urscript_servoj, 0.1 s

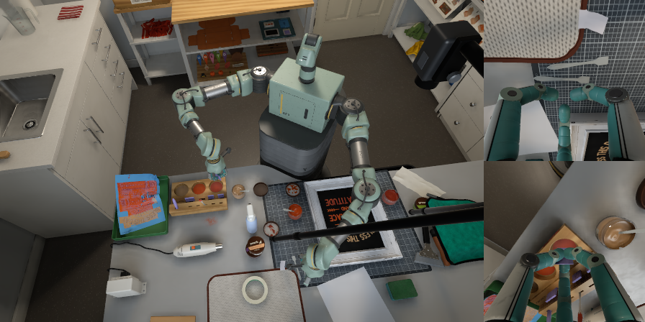R joints 92 44 -95 111 -123 104 164, 466 -209 85, 0 0 -100, 65 76 0, 2, tips 0 -8 146, 7 3 146, -11 6 147. L joints 88 34 -100 52 -113 96 -125, 632 344 35, 0 0 -100, -39 -92 0, 21, tips 0 18 133, 16 -9 132, -16 -9 132. Torso joints 265. Base. Camera 945 308 1280, -43 -33 -84, -52 85 -7
servoj([1.5973, 0.7729, -1.6607, 1.9301, -2.1476, 1.8085, 2.8633]) # right
rq_move(251) # right
set_thumb([0.000, -0.008, 0.146]) # right
set_index([0.007, 0.003, 0.146]) # right
set_middle([-0.011, 0.006, 0.147]) # right
servoj([1.5279, 0.5984, -1.7435, 0.9090, -1.9785, 1.6676, -2.1755]) # left
rq_move(218) # left
set_thumb([0.000, 0.018, 0.133]) # left
set_index([0.016, -0.009, 0.132]) # left
set_middle([-0.016, -0.009, 0.132]) # left
set_torso([0.265])
set_base([0.000, 0.000, 0.0000])

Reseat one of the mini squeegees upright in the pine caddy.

servoj([1.6057, 0.7838, -1.6688, 2.0096, -2.0685, 1.7084, 2.6147]) # right
rq_move(255) # right
set_thumb([0.000, 0.001, 0.141]) # right
set_index([-0.007, -0.002, 0.138]) # right
set_middle([0.005, -0.003, 0.138]) # right
servoj([1.5282, 0.5994, -1.7435, 0.9113, -1.9788, 1.6675, -2.1741]) # left
set_middle([-0.017, -0.009, 0.132]) # left
set_base([0.000, 0.000, 0.0004])
